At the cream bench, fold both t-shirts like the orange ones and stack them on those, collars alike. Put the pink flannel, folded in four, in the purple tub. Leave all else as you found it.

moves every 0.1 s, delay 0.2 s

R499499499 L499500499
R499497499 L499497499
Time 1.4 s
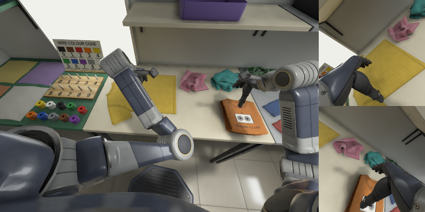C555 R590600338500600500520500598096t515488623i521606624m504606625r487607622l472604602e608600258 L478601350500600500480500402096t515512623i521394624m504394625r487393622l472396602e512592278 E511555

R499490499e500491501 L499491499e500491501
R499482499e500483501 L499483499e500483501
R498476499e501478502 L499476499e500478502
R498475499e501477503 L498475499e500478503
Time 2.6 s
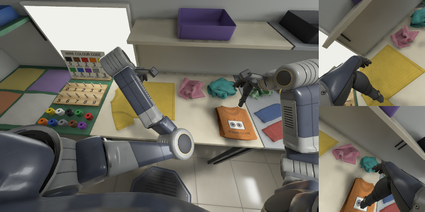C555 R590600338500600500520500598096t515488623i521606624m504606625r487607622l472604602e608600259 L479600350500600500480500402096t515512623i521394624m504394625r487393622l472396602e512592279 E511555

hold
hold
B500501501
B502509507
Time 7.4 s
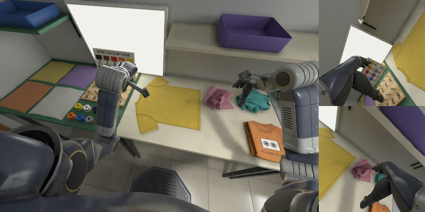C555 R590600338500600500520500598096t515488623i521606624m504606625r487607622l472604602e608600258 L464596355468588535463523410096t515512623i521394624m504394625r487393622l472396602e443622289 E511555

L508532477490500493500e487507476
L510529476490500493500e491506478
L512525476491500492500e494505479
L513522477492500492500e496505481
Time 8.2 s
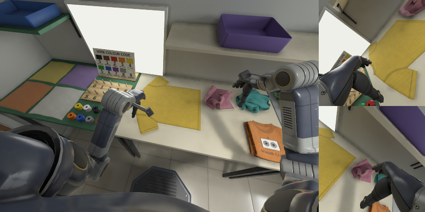C555 R590600338500600500520500598096t515488623i521606624m504606625r487607622l472604602e608600259 L474621335488599510465505406096t515512623i521394624m504394625r487393622l472396602e434628269 E511555

L509506487496499494500e500502492
L507504490496500495500e501501494
L505503492497500497500e501501496
L503502495e500501498
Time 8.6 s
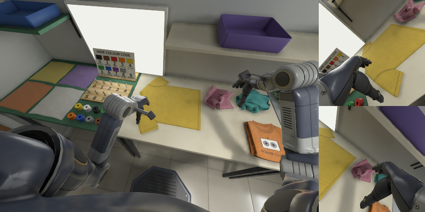C555 R590600338500600500520500598096t515488623i521606624m504606625r487607622l472604602e608600258 L479624329498600502466501406096t515512623i521394624m504394625r487393622l472396602e435629263 E511555

L501501498500500499500e499500500
Le499500501
hold
L499499499
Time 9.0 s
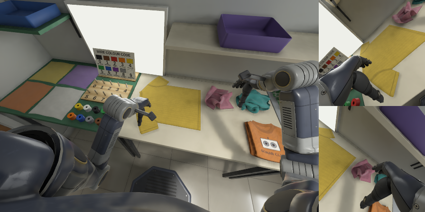C555 R590600338500600500520500598096t515488623i521606624m504606625r487607622l472604602e608600258 L481625327500600500466500406096t515512623i521394624m504394625r487393622l472396602e435629262 E511555

hold
hold
hold
L498499498
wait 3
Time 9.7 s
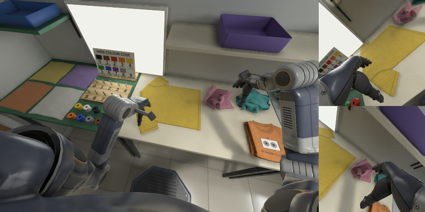C555 R590600338500600500520500598096t515488623i521606624m504606625r487607622l472604602e608600259 L480625327500600500466500406096t515512623i521394624m504394625r487393622l472396602e435629262 E511555

R497503498t500502501i500499500m500499500r500499500l500499500 L500502499t500498500i500501500m500501500r500501500l500501500
R494508498500499500500t500508502i500496501m500498500r500496500l500498501 L500504498t500492502i500504501m500502500r500504500l500502501
R491512497t500504501i500498501l500498501 L499507498t500494501i500504501m500504500l500502501
R488516496500498500500t500514503i500492502m500493500r500494500l500496502 L499509498500499500500i500505501m500504500r500503500
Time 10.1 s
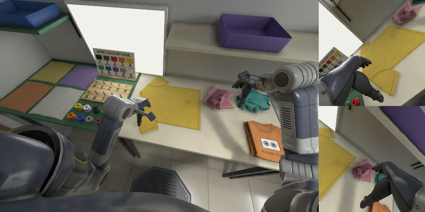C555 R590601338500600500520500598096t515489623i521605625m504606625r487606622l472603603e608601258 L480625327500600500466500406096t515511623i521395625m504394625r487394622l472397603e436629261 E511555

R485520495t500501500i500496500m500497500r500497500l500500501 L500510498m500505500r500504500l500502501
R484523494500498500500t500503499i500495500m500495500r500495500l500496502 L500512497t500493501i500504501m500501500r500507500l500505503
R483525494501498500500i500498499m500495500r500496500l500496502 L500513497500499500500t500496500i500502500m500503500r500503500l500499500
R483525494500497500500t500502499i500496500r500495500l500495502 L500512497t500496500i500503500m500505500r500505500l500504502
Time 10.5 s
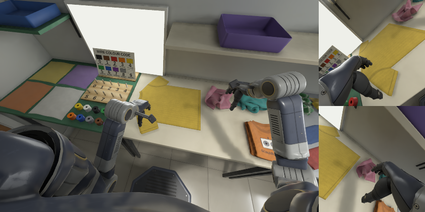C555 R584609336500600499517501599086t515498626i521597626m504601625r488600622l472602604e605606256 L480629327500600500467500406090t515505624i521401626m504399625r488399622l472399604e444630253 E511555

R482525495500497500500t500504500i500495500m500495500r500495500l500497501e488514487 L500512497t500497499r500505500e533491476
R482525495500498499500t500506500i500495500m500495500r500495500l500496502 L499513497t500496500i500506500m500508500l500507503
R483525494500498500500t500506500i500495500m500495500r500495500 L499513497500499500500t500495500i500503500m500505500r500505500l500505502
R482524494500497500500t500505500i500495500m500495500r500495500l500496500 L499513497t500494500i500506499m500508500r500505500l500506502
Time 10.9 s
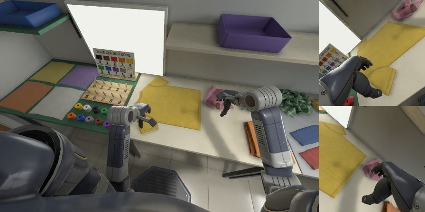C555 R577621334500600500513500599078t515501624i521593625m504595625r488594622l473591608e599613250 L480635326500600500468500405080t515499624i521405626m504404625r488406622l472405607e464628240 E511555

R482524494t500505500i500495500m500495500r500495500 L499513497i500508500m500505500r500505500l500504501
R482525494500498500500t500505500i500495500m500492500r500495500l500495500 L500513497500499500500t500496500i500510500m500505500r500505500l500503500
R483525495500497500500t500505500i500495500m500495500r500495500l499496500 L500513498t500496500i500505500m500505500r500505500l500500499
R483525495t500505500i500495500m500495500r500495500l500494500e482510485 L500512498501499500500t500495500i500504500m500509500r500505500l499502499
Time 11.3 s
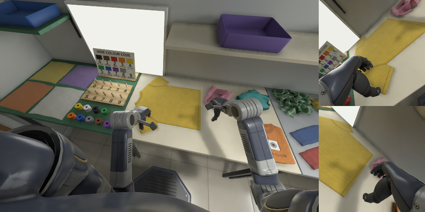C555 R569632332500600500510500599065t515507624i521586625m504588625r488587622l473586609e591620244 L480641325500600500469500405065t515493624i521414626m504413625r488412622l473415610e470625233 E511555

R483525495501498500500t500505500i500495500m500495500r500495500e481510484 L499512497i500505500m500505500r500505500l499503498
R483524494501497500500t500504500i500495500m500495500r500495500l500495500 L499513497500499500500t500496500m500505500r500505500l499504498
R485521494t500504500i500495500m500495500r500495500 L500511497t500496500i500505500m500505500r500505500l500500499
R487518496500498500500t500504500i500495500m500495500r500495500l500496500 L500509497t500496500i500506500r500505500l500504500
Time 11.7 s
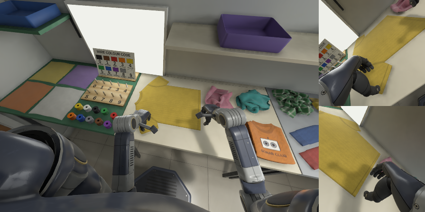C555 R562643330500600500506500600052t515513624i521580625m504581625r488581622l473580609e582625237 L480647324500600500470500405053t515488624i521420626m504420625r488418622l473420610e474622228 E511555

R490514497t500504500i500495500m500495500r500495500 Lt500496500m500505500r500505500
R494509497t500504500m500496500 L499502499t500496500r500504500
R496505498t500502500m500499500 L499500500t500496500
Rt501511498i500494499m500497499 Lt500494499i500503499m500502499
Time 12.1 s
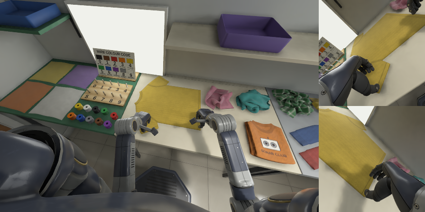C555 R557650329500600500504500600042t515518624i521574625m504575625r488575622l473576609e574628232 L481650323500600500470500404042t515483624i521427626m504426625r488425622l473424609e475620225 E511555

Rt500502500i500498500m500499500 Lt500489498i500506499m500503499
Ri500501500 Lt500499500i500499500m500499500
Rt499496501 Lm500499501
hold
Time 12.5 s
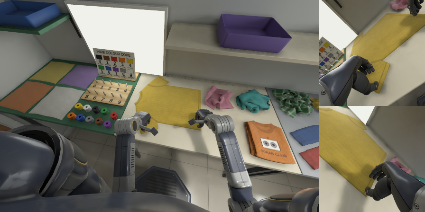C555 R557651329500600500504500600032t516524624i521570625m504572625r488574622l473576609e572628231 L481650323500600500470500404030t515475623i521431625m504429624r488426622l473424609e475620225 E511555

Ri500501500
R499498498
hold
hold
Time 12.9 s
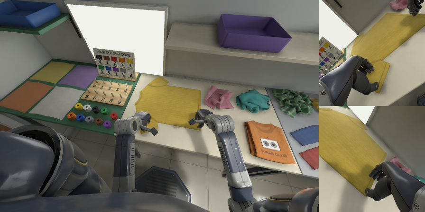C555 R557651329500600500504500600037t515521624i521573625m504573625r488574622l473575609e572628231 L481650323500600500470500404037t515479624i521427625m504427625r488426622l473424609e475620226 E511555

hold
R500502500
R500503500 L500501499
R500502500
hold
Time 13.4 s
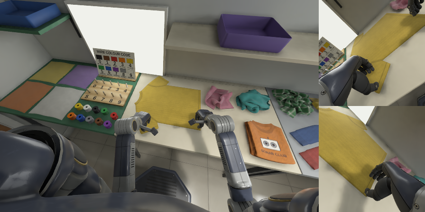C555 R557652328500600500504500600037t515521624i521573625m504573625r488574622l473575609e572628231 L481650323500600500470500404037t515479624i521427625m504427625r488426622l473424609e475620226 E511555

hold
R499500499 L499501499500502500500
R499502499 L499502499500504500500
R500504500 L499504499500507500500
R500504500 L500506499500510500500
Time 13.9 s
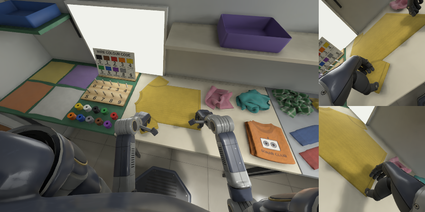C555 R557652329500600500504500600037t515521624i521573625m504573625r488574622l473575609e571628231 L481651323500600500469500405037t515479624i521427625m504427625r488426622l473424609e475620225 E511555

R499505500 L500508499500512500500
R500507501500499499500 L500509498500513500500
R500507501 L500508498501512500500
R500505500500500500500 L500506499501511500500
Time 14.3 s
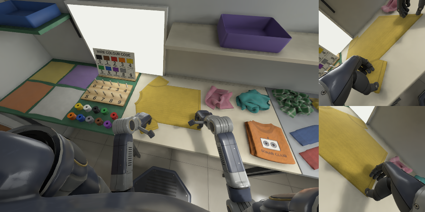C555 R557654329500600500504500600037t515521624i521573625m504573625r488574622l473575609e570629230 L481653323500600500456500410037t515479624i521427625m504427625r488426622l473424609e472622227 E511555

R500503499 L499504499500508500500
R499502499 L499504499500506500500
hold
hold
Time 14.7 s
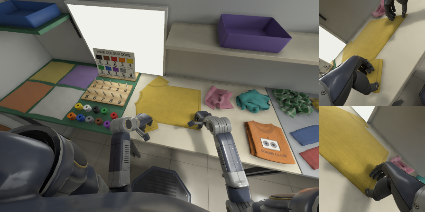C555 R557657329500600500503500600037t515521624i521573625m504573625r488574622l473575609e570629230 L481656323500600500443500418037t515479624i521427625m504427625r488426622l473424609e469624229 E511555

R500501500499500500500 L500501499499500500500m500499500
Rm500501500 Lt499501500
Rt500502500i500498500m500498500r500497500l500498500 Lr500504500l500503500
R500502499501500500500t501508499i500497500r500494500l500494500e499500496 L500502499501500499500t500492499i500504500m500502500r500507500l500506500
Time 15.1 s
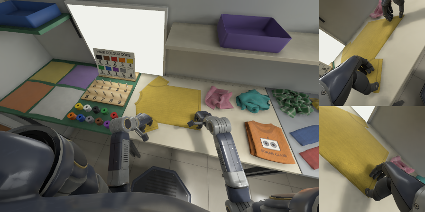C555 R557657330500600500503500600037t515521624i521573625m504573625r488574622l473575609e570629231 L481657323500600501440500420037t515479624i521427625m504428625r488426622l473424609e468624230 E511555

R500502500503500500500t502518496i500492499m500496499e496500494 L501502499502500498500t501481496i500509498m500505499
R500502501t503530490i500485496m500492498r500496500l500496500 L501502500t503468490i500517496m500509498
Rt504535485i499480494m500489497r500496500l500497500 L501501501t505463483i500521493m500512496r500503500l500503500
R499500501t503525489i499484495m500490498r500496500l500496500 L501500501t503475488i500517495m500510497r500504500l500504500
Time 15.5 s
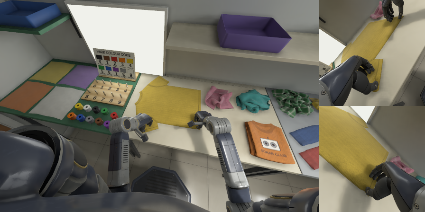C555 R557657330500600502503498600027t515528623i521569625m504570625r488569622l473571609e570629229 L481657323501600502440503420027t515472623i521430625m504430625r488432622l473429609e469624229 E511555

R500499501t502514494m500493499r500495500l500495500 L501500500t502486494i499513496m500507499r500505500l500506500
R500500501t502512495i500487496m500494499r500495500l500495500 L501500500t502490496r500505500l500506500
R500500501r500495500l500495500 L501500501m500505500r500505500l500505500
R500500502t501510496i500487496m500495499r500496500l500496500 L501500502t502492497i499514496r500504500l500504500
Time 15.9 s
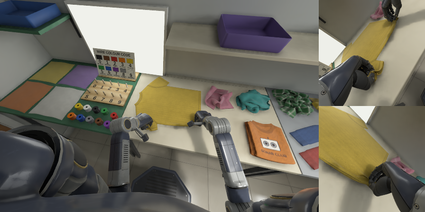C555 R557657331500600502503498600000t517548618i520561623m504561623r488564622l472566609e570629230 L482657324502600502440503420000t516450616i522438624m504440622r488436622l472434609e469624229 E511555

Rt502514494i500485495m500494498r500497500l500497500 Lt503489496i500516495m500506499r500503500
R500500502t502516493i500483495m500493498r500498500l500498500 L501501501t503487494i500518494m500506498r500502500l500502500
Rt502520489i499481493m501492497r500498500l500498500 L501501501t503482491i499520492m501508497r500502500l500502500e503500501
R499501501t503523486i499478491m501491497r500498500l500498500 L501501501t503481489i498522491m501508497r500503500l500503500
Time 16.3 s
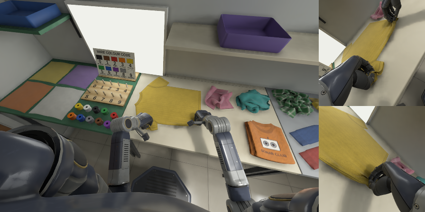C555 R557657332500600502503498600000t517548619i521561624m504560624r488559622l472561609e570629231 L482657325502600502440503420000t516450617i521439625m504442624r488442622l472440609e468624230 E511555

R500501502t503525485i499477491m501491497r500497500l500497500 L501501501t503479488i498523491m501508497
R500501502t503525484i499477490 L501501501t504478487i499524490m500509496
Rt502525485i495477490m500491496r500498500l500498500 L501501501t504477486i499525490m500510496r500501500l500501500
R499501501m500492497r500497500l500497500 Lr500501500l500501500
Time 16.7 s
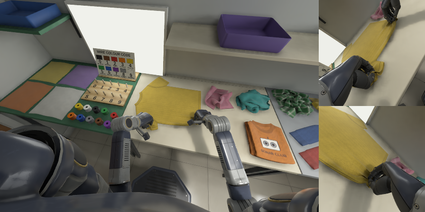C555 R557657333500600503503497600000t519550619i525560625m505556624r488556622l472558609e572628232 L483657325502600502440503420000t516450618i521438625m504443624r488445622l472443609e468625231 E511555

Rt504513493i497488495 Lt504476486i499526489r500502500l500502500
Rt502480511i502507504m500502503r500497500l500497500 Lt504475485i498526489m502510496
Rt503483511i502505504m501499503r500495500l500495500 L500502499r500502500
Rt502484510i501502503m501498502r500495500l501495500 Li497527488m501510495l500501500
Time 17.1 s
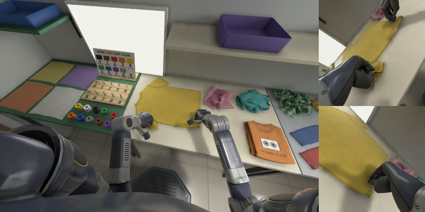C555 R557657333500600502503498600000t512560614i519550621m503552623r488553622l472555609e573628233 L483657326502600502440503420000t516450618i521438626m503445624r488446622l472444609e468625231 E511555

Rt502486508i500499501m501496501l501496500 Lt503475484l500501500
Rt501487507i499496500m501496500
Rt501488506i499494499 Lr500501500
Rm501496499 Lm501510495
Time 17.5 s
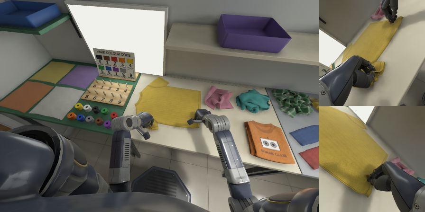C555 R557657333500600503503497600000t514559618i522553626m503551626r488548622l472549609e573628233 L483657326502600503440503420000t517449618i524439626m504445624r488448622l472446609e468625231 E511555

Rt502495502i498491497m501495498
Rt504511493i497482492m501490495 Li495527488
Rt506524483i496474487m502486492 Ll501501500
Rt507525481i496474486
